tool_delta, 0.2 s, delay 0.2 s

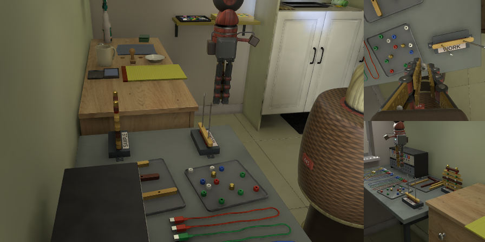R 125 370 877, 1 100 -1, -5 1 100, 13. Base. Camera 1384, 1 46 89, 100 -3 0

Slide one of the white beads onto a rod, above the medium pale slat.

R515564494499501483487 B500500500
